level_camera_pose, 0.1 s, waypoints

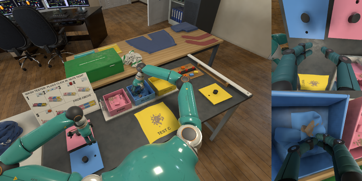R -64 794 747, -23 97 -11, -88 -26 -41, 0, tips 0 -4 142, 12 5 144, -12 6 145. L -314 719 353, 1 100 0, -43 1 90, 22, tips 0 20 145, 12 -19 146, -12 -19 147. Base. Camera 850, -6 71 70, 100 9 0
R484698437477597489412474459000t500500500i500500500m500500500 L422680338501600500457501590022t500500500i500500500m500500500 B500500500

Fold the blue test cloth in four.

R485695437477597489412475459000t500527481i500477486m500477487
